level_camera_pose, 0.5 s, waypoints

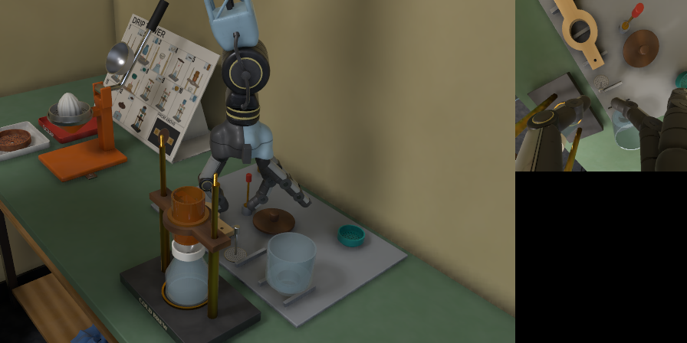R -2 629 941, -1 100 0, 98 1 18, 35, tips 0 -30 175, 30 119 162, 0 28 178, -30 125 157. Base. Camera 771, 3 51 86, 100 -6 0
R499657485499600500598501518035t500500500i500500500m500500500r500500500 B500500500

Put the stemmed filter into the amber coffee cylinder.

R499663485500600500598500518025t500504500i500506495m500495500 B501500500
